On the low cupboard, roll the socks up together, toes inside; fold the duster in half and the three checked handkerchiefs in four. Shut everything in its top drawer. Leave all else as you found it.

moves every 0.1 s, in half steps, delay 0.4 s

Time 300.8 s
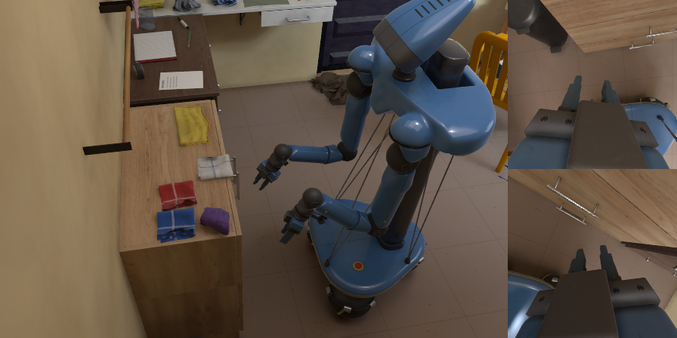C545 R507903622456590498428466561029e608865645 L532875529460591492513514598040e622865539

R484536475515468507500
R484536477513472507500
R480536476511476506500
R478536475509478506500
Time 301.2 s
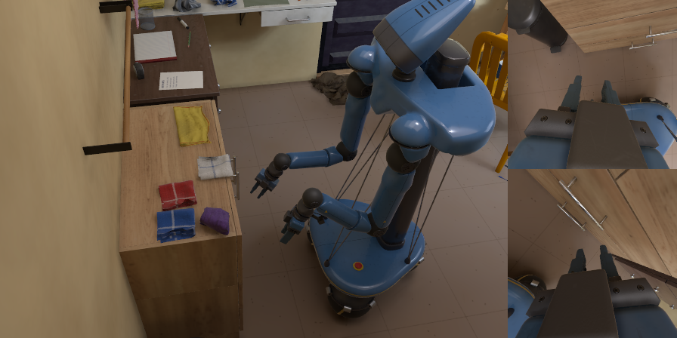C545 R504910616451587496419455537029e608865645 L532875529460591492513514598040e622865539

R476536477509480506500
R474536477509480506500
R472536476509480506500
R470536476507480505500
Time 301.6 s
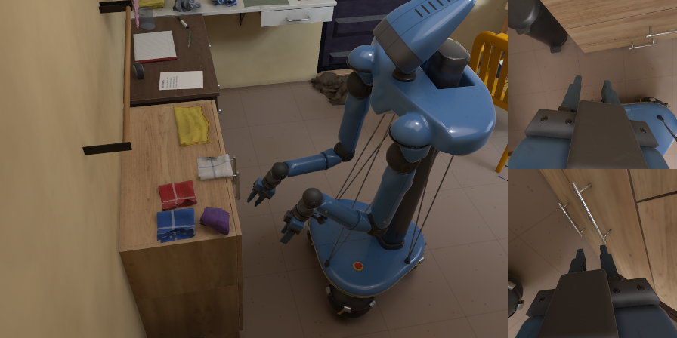C545 R501918611448585495415449517029e605865644 L532875529460591492513514598040e622865539

R470536478507480505500
R467536479509480506500
R477526483507486503500
R489510492
